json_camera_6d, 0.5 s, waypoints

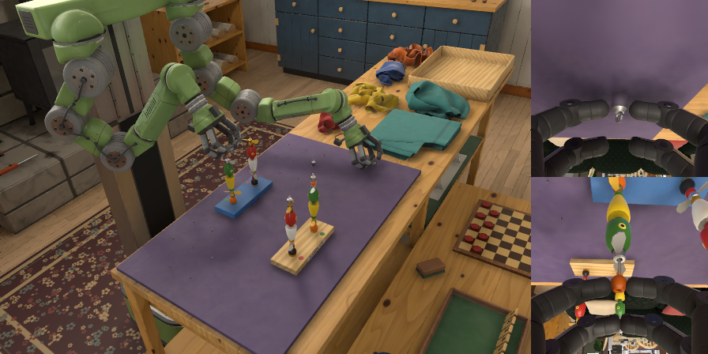R -95 -70 1279, 58 80 15, 53 -51 68, 10, tips 18 -13 131, 18 13 130, -18 7 130, -18 -7 130. L 366 -44 1521, 56 82 12, 59 -49 64, 16, tips 18 15 131, 18 -17 131, -18 -17 130, -18 17 131. Base. Camera 1679, -7 -82 -57
{"right": {"position": [-0.095, -0.070, 1.279], "rotation": [-0.621, 0.320, 0.716, 0.526, -0.507, 0.683], "gripper": 0.010, "thumb": [0.018, -0.013, 0.131], "index": [0.018, 0.013, 0.130], "middle": [-0.018, 0.007, 0.130], "ring": [-0.018, -0.007, 0.130]}, "left": {"position": [0.366, -0.044, 1.521], "rotation": [-0.584, 0.294, 0.757, 0.586, -0.492, 0.644], "gripper": 0.016, "thumb": [0.018, 0.015, 0.131], "index": [0.018, -0.017, 0.131], "middle": [-0.018, -0.017, 0.130], "ring": [-0.018, 0.017, 0.131]}, "base": [0.000, 0.000, 0.000]}

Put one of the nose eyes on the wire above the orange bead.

{"right": {"position": [-0.094, -0.057, 1.289], "rotation": [-0.621, 0.320, 0.716, 0.525, -0.508, 0.683], "gripper": 0.016, "thumb": [0.018, -0.017, 0.131], "index": [0.018, 0.016, 0.131], "middle": [-0.018, 0.010, 0.130], "ring": [-0.018, -0.010, 0.130]}, "left": {"position": [0.367, -0.039, 1.525], "rotation": [-0.583, 0.295, 0.757, 0.586, -0.493, 0.643], "gripper": 0.013, "thumb": [0.018, 0.015, 0.131], "index": [0.018, -0.015, 0.131], "middle": [-0.018, -0.008, 0.130], "ring": [-0.018, 0.007, 0.131]}, "base": [0.000, 0.000, 0.000]}
